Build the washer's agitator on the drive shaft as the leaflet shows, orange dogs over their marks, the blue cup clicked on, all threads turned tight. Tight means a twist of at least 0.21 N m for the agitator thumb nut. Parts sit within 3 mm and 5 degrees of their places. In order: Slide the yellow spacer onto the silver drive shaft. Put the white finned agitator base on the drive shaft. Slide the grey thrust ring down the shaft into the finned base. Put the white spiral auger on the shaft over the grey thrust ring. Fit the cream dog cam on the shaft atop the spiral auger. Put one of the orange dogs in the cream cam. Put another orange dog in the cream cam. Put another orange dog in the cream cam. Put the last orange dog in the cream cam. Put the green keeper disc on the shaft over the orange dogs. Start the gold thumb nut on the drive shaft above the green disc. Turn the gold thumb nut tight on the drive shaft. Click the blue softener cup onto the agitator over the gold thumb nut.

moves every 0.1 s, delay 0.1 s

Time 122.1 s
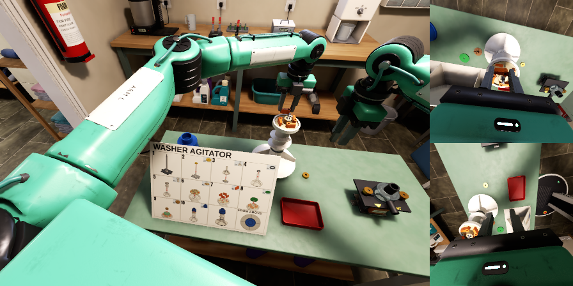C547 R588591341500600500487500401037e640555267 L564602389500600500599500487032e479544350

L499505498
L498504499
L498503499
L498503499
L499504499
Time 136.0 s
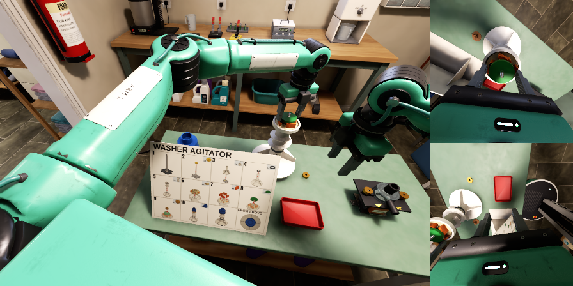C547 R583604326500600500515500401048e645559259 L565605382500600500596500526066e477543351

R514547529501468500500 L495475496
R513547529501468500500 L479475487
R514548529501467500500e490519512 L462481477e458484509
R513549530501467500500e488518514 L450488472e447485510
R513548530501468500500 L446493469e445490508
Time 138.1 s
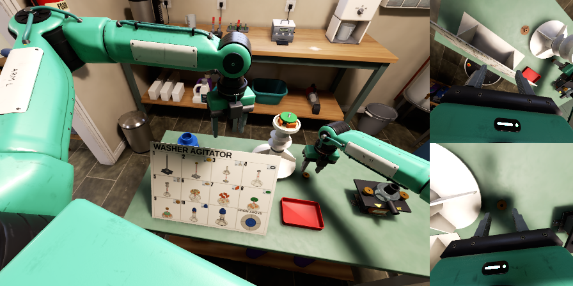C547 R601660361500600500599500486048e629582275 L510591347500600500596500526066e417532350

hold
hold
R501508501
R501517502
R501523502
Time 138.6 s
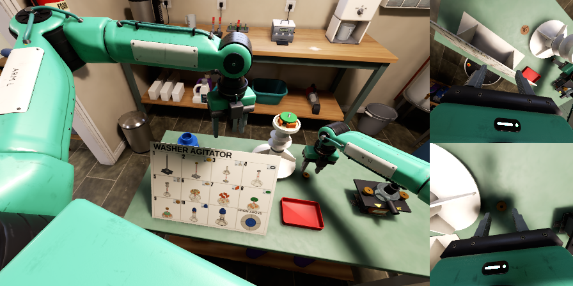C547 R601664361500600500599500486048e628584276 L510591347500600500596500526066e417532351

R501522501
R500519500
R500514499
R500507500
R500502499
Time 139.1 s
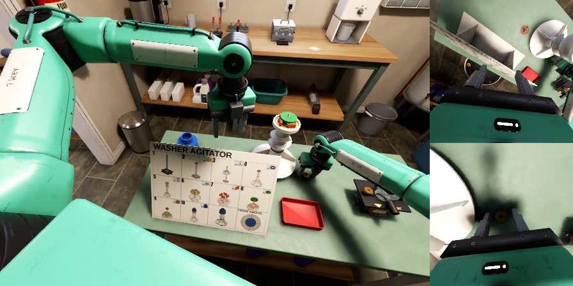C547 R601673362500600500599500486048e625588277 L510591347500600500596500526066e417531350

hold
hold
R500499499500499500460
R500499499500499500460
R500499499500500500460
hold
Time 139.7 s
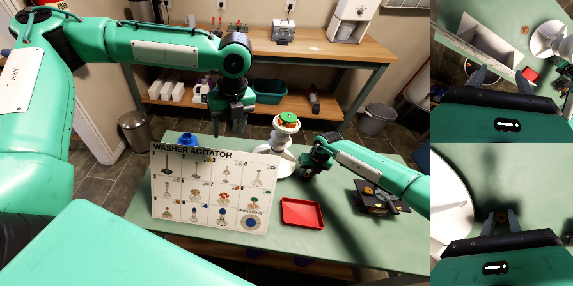C547 R601673362500600500599500487026e625589277 L510591347500600500596500526066e417531350

R500496499
R500485499500499500500
R500471499501497500500
R500455499501492500500
R500444499500485500500
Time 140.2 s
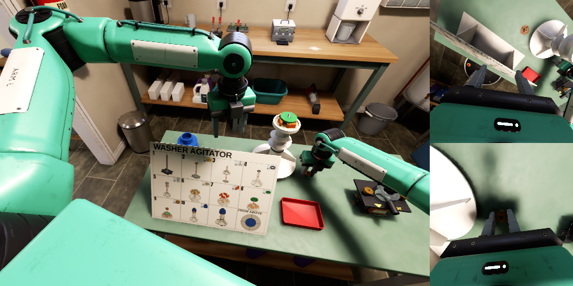C547 R601665362500600501599500490026e628583276 L510591347500600500596500526066e417531350

R500437499499480500500
R500436499499477500500
R500436499500476500500
R499436499500475500500
R498437500500472500500
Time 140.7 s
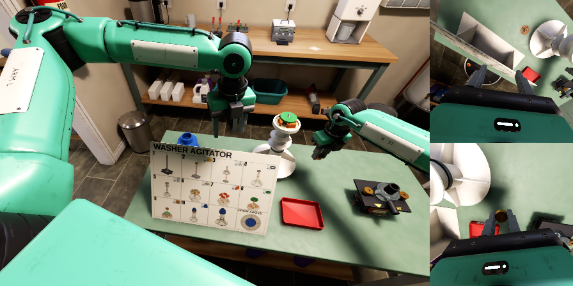C547 R601629362500600501594500533026e634567275 L510591347500600500596500526066e417532350

R495441502500470500500
R491449505500467500500
R487458508499465500500
R485467510499464500500
R483473511500464500500
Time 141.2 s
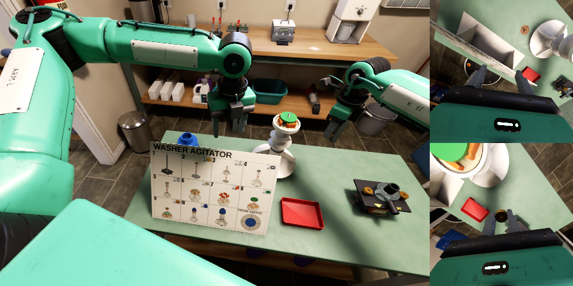C547 R597606365500600500563500577026e630555279 L510591347500600500596500526066e417531351

R482480511501464500500
R481484512501464500500
R479489513500463500500
R478491514500463500500
R478493515501464500500
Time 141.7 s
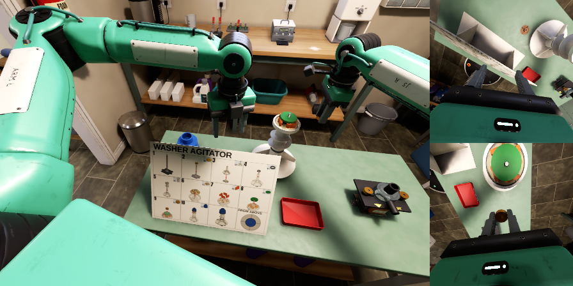C547 R587597372500600500502500600026e621551287 L510591347500600500596500526066e417531350

R478495514501464500500
R478497514500463500500
R477498515500463500500
R477499515501464500500
R478499514501466500500
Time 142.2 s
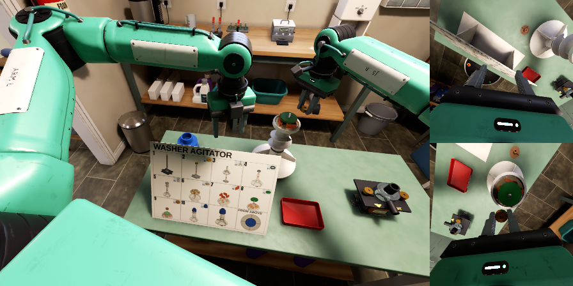C547 R575596380500600500439500579026e609550295 L510591347500600500596500526066e417531350

R483499510500472500500
R487499507500478500500
R493499503501488500500
hold
hold
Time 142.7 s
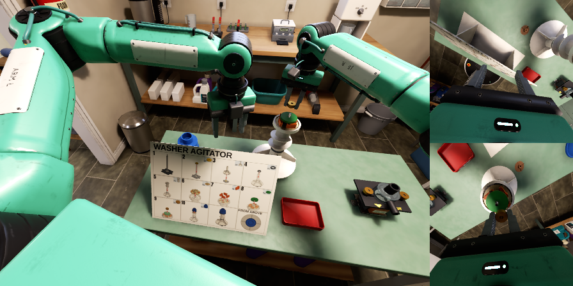C547 R568596385500600500414500551026e602550298 L510591347500600500596500526066e417531350

R501499498500500500500
hold
hold
R500500496
R499501494
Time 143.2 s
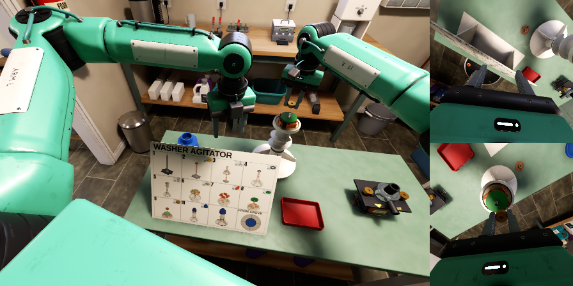C547 R568596385500600500414500551026e603550298 L510591347500600500596500526066e417531350

R500501493
R500501493
R500501493
R500501493
R500501493
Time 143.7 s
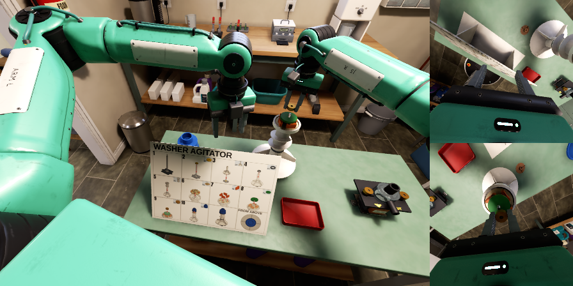C547 R568597382500600500414500551026e605551297 L510591347500600500596500526066e417531350

R500501494
R500502494
R500502495
R500503496
R500504498
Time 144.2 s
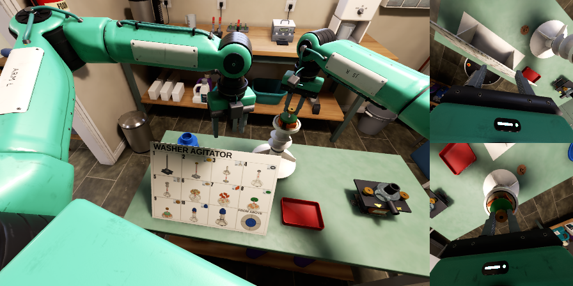C547 R568599380500600500414500551026e607552296 L510591347500600500596500526066e417531350

R500505498
R500505499
R500504499
R500504498
R500504498
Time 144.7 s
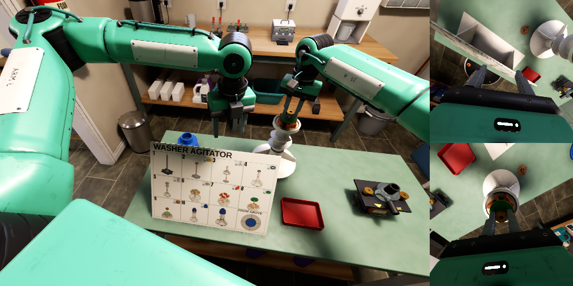C547 R568602380500600500414500551026e607553296 L510591347500600500596500526066e417531350

R500505499
R500499499
hold
hold
hold
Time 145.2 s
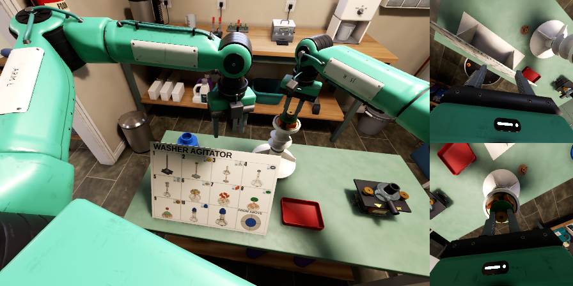C547 R568602380500600500414500551026e607553296 L510591347500600500596500526066e417532350

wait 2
R500499499500523500500
R500499499500546500500
R500499499500556500500
R500499499500557500500
R500499498500557500500
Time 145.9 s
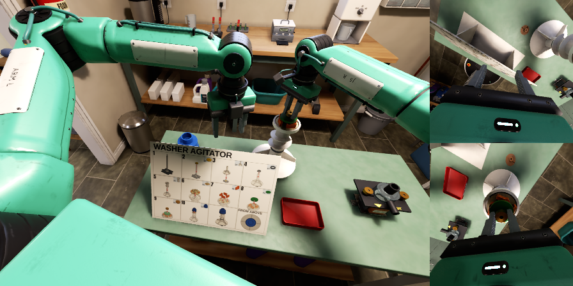C547 R568602380500600500480500598026e607553296 L510591347500600500596500526066e417531350

R500499498500557500500
R500499498500557500500
R500499498500557500500
R500499498500557500500
R500499498500557499500
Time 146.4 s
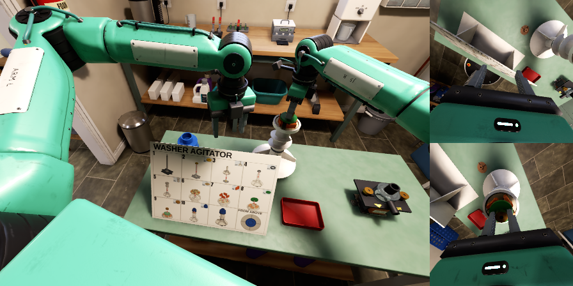C547 R568602380500600500567500574026e607553296 L510591347500600500596500526066e417531350

R500499498500557499500
R500499498500558500500
R500499498500557500500
R500499498500557499500
R499499498500557499500
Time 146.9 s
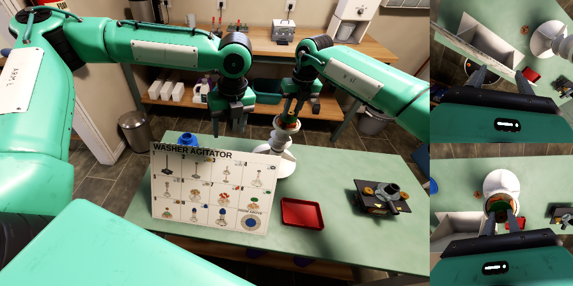C547 R568602380500600500598500479026e607553296 L510591347500600500596500526066e417531350

R499499498500557499500
R499499498500557499500
R499499498500557500500
R499499498500557500500
R499499498500557500500
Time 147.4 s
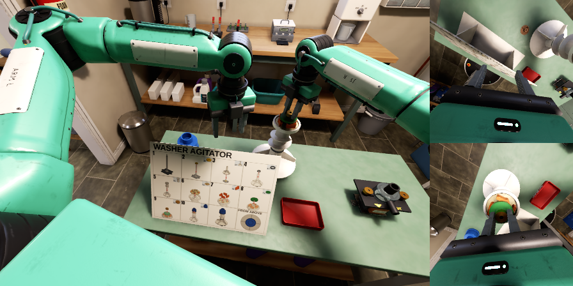C547 R568602380500600500531500405026e607553296 L510591347500600500596500526066e417531350

R499499498500557500500
R499499498500557500500
R499499498500557500500
R499499498500553500500
R499499498500533500500
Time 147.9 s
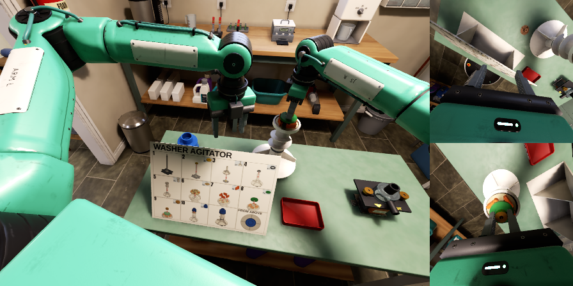C547 R568602380500600500436500423026e608554296 L510591347500600500596500526066e417531350

R499499498500513500500
hold
hold
R499499499500500500512
hold
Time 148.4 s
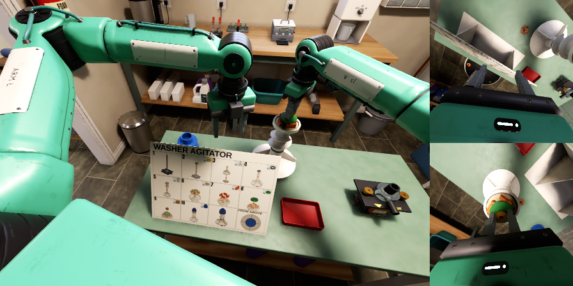C547 R568602380500600500427500432037e607554296 L510591347500600500596500526066e417531350

hold
hold
R501499498500495500500
R501499498500475500500
R500499498500453500500
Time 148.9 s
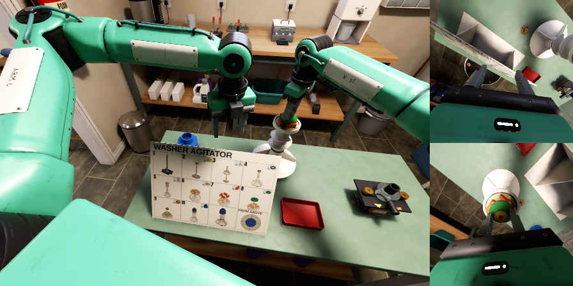C547 R568602380500600500446500416038e607554296 L510591347500600500596500526066e417531350

R500499499500442500500
R500499499500440500500
R501499498500439500500
R501499498500439500500
R501499498500440500500
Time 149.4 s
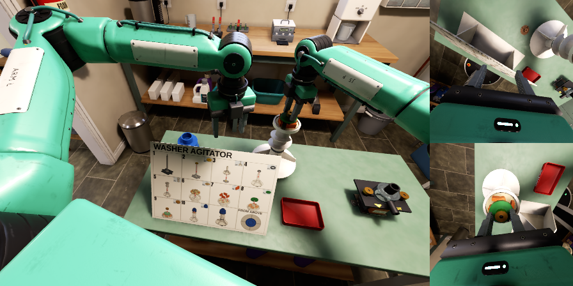C547 R568602380500600500540499409038e607553296 L510591347500600500596500526066e417531350

R500499499500440500500
R500499499500439501500
R500499498500439501500
R501499498500440500500
R501499498500440500500
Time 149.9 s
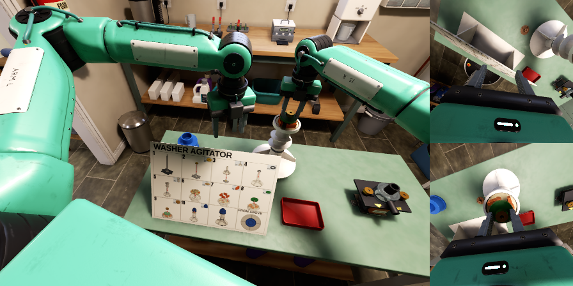C547 R568602380500600500600500495038e607553296 L510591347500600500596500526066e417531350

R500499499500439500500
R500499499500439500500
R500499499500440501500
R500499498500440501500
R501499498500439500500
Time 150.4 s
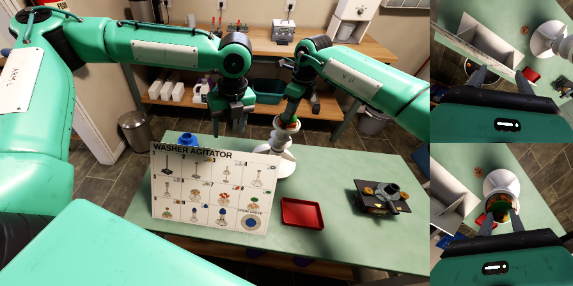C547 R568602380500600500549500587038e607553296 L510591347500600500596500526066e417531350

R500499498500439500500
R500499499500440500500
R500499499500439501500
R500499498500439501500
R500499498500440500500
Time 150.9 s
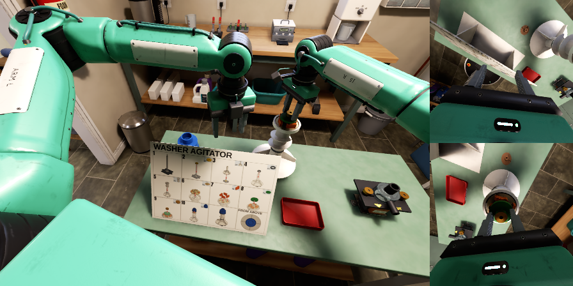C547 R568602380500600500444500583038e608553296 L510591347500600500596500526066e417531350

R500499498500440500500
R500499499500439500500
R501499499500439500500
R500499498500444500500
R500499498500464500500
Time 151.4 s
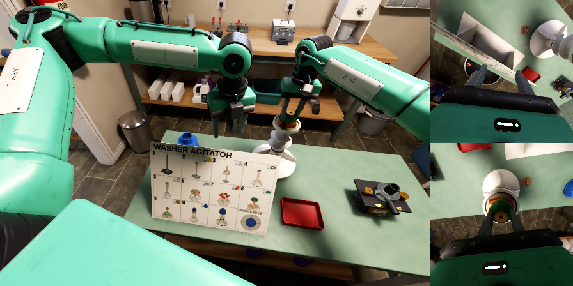C547 R568602380500600500401500489038e607553296 L510591347500600500596500526066e417531350

R500499498500486500500
hold
hold
R501499499500500500462
hold
hold
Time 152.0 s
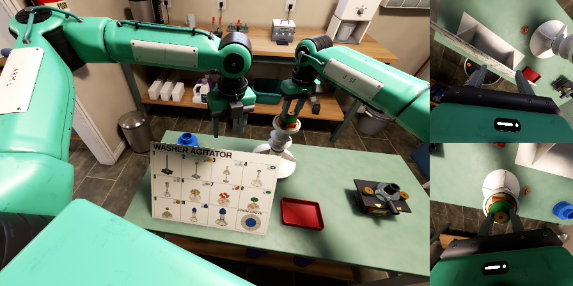C547 R568602380500600500403500477026e607553296 L510591347500600500596500526066e417531350

hold
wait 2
R499499498500504500500
R499499498500525500500
R499499498500547500500
R499499498500558500500
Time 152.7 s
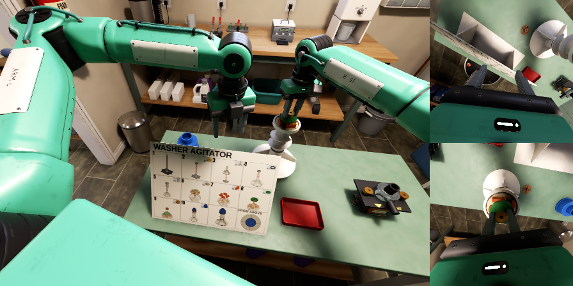C547 R568602380500600500400500501026e607553296 L510591347500600500596500526066e417531350

R499499498501561500500
R499499498500561500500
R499499498500561500500
R499499498500561500500
R499499498500561500500
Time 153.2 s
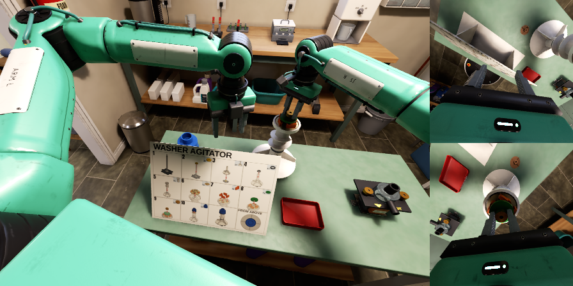C547 R568602380500600500465500594026e607553296 L510591347500600500596500526066e417531350

R499499498500561500500
R499499498500561499500
R499499498500561499500
R499499498500561500500
R499499498500561500500
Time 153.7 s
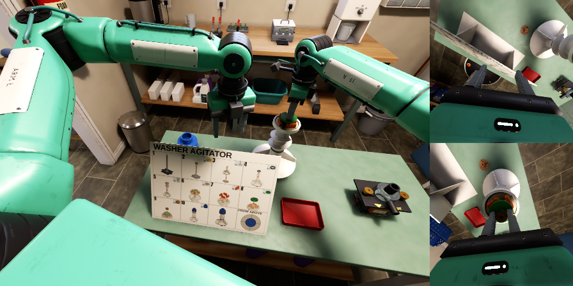C547 R568602380500600500561500580026e607553296 L510591347500600500596500526066e417531350

R499499498500560500500
R499499498500561500500
R499499498500561499500
R499499498500562499500
R499499498500560499500
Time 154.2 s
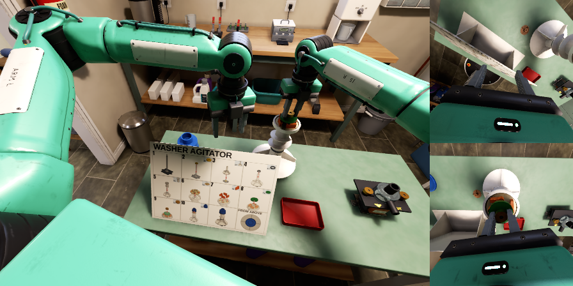C547 R568602380500600500598500481026e607553296 L510591347500600500596500526066e417531350

R499499498500560499500
R499499498500560499500
R499499498500561499500
R499499498500561500500
R499499498500561500500
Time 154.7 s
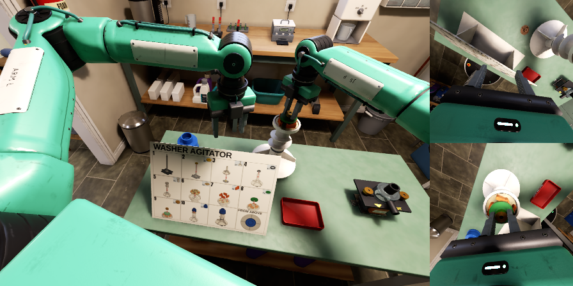C547 R568602380500600500528500404026e607553296 L510591347500600500596500526066e417531350

R499499498500561500500e496506503
R499499498500561500500
R499499498500557500500
R499499498500536500500
R499499498500514500500
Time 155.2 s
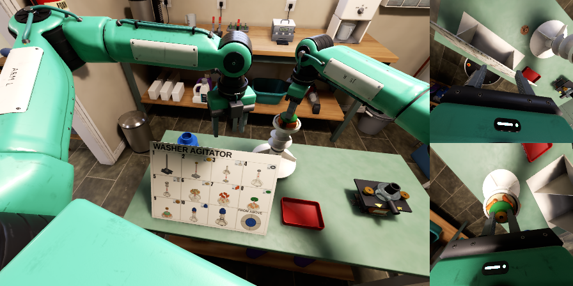C547 R568602380500600500429500430026e607554296 L510591347500600500596500526066e417531350

hold
hold
R499499498500500500512
hold
hold
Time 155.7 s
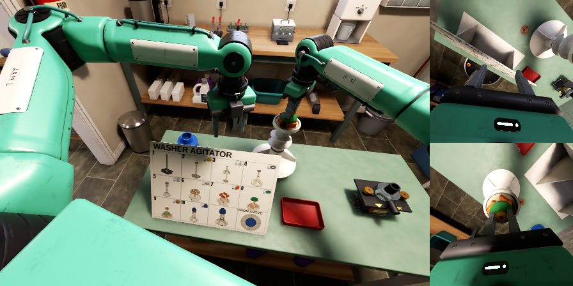C547 R567602380500600500427500432038e607554296 L510591347500600500596500526066e417531350

hold
R501499499500496500500
R501499499500475500500
R501499498500453500500
R501499498500442500500
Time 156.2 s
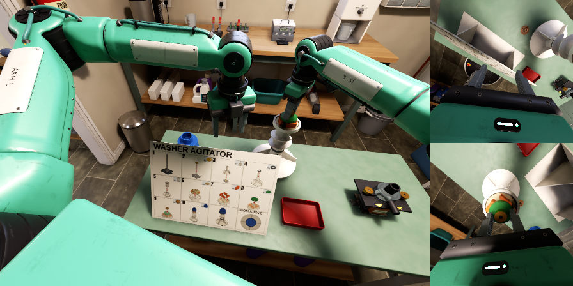C547 R567602380500600500445500416038e607554296 L510591347500600500596500526066e417531350

R500499499500440500500
R500499499500440500500
R500499498500439500500
R501499498500439500500
R501498499500439501500
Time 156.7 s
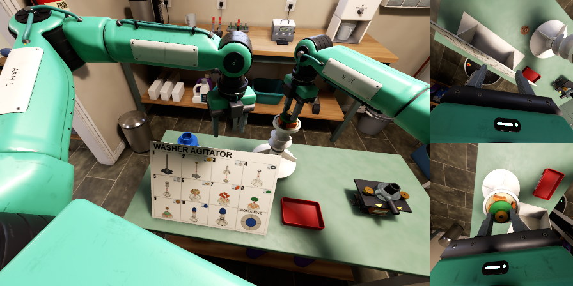C547 R567602380500600499550499413038e607554296 L510591347500600500596500526066e417531350

R501499499500440501500
R500499498500439500500
R500499498500439500500
R500499499500439500500
R500499499500440501500
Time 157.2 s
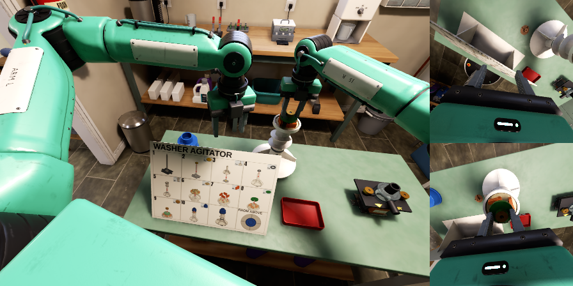C547 R568602380501600499600500506038e607553296 L510591347500600500596500526066e417531350

R500499498500439501500
R501499498500439500500
R501499498500439500500
R500499499500440501500
R500499499500440501500
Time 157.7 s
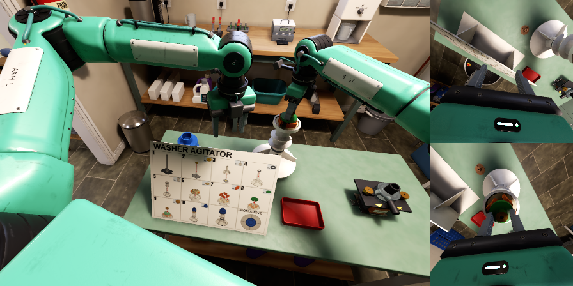C547 R568602380501600500539500592038e607553296 L510591347500600500596500526066e417531350

R500499498500440500500
R500499498500439500500
R500499498500439500500
R500499499500439501500
R501499499500439501500
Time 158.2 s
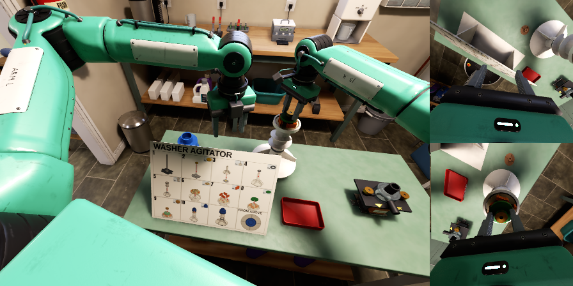C547 R567602380500600500436500577038e607553296 L510591347500600500596500526066e417531350

R501499498500439500500
R500499498500439500500
R500499498500443500500
R500499499500464500500
hold
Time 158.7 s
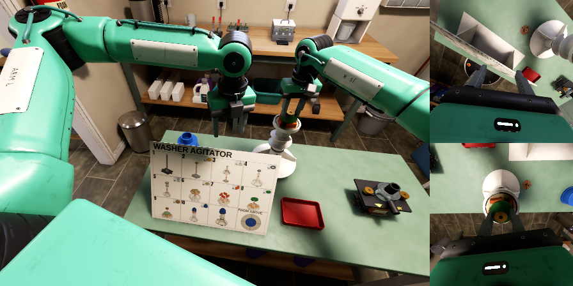C547 R568602380500600500402500479038e607553296 L510591347500600500596500526066e417531350

R500499498500498500500
hold
R500499498500500500462
hold
R500499499
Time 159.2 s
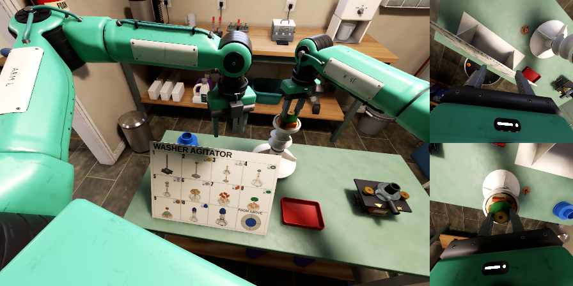C547 R568602380500600500403500477026e607553296 L510591347500600500596500526066e417531350

hold
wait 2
R499499499500504500500
R499499499501525500500
R499499499501547500500
R499499499500558500500
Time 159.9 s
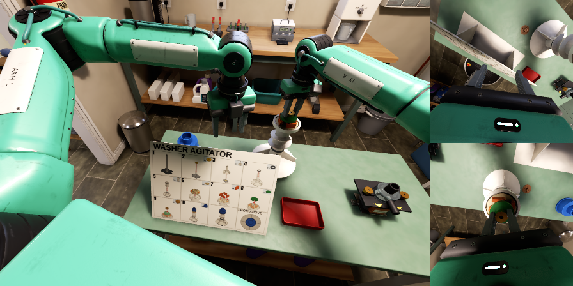C547 R568602380500600500400500501026e607553296 L510591347500600500596500526066e417531350

R499499499500560500500
R500499499501561500500
R500499499500562500500
R500499499500562500500
R500499499500561499500
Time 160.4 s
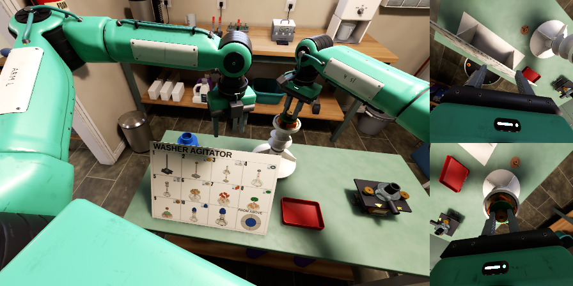C547 R568602380500600500456500590026e607553296 L510591347500600500596500526066e417531350

R500499498500561499500
R500499498500560500500
R500499498500561500500
R500499498500561500500
R500499498500560499500
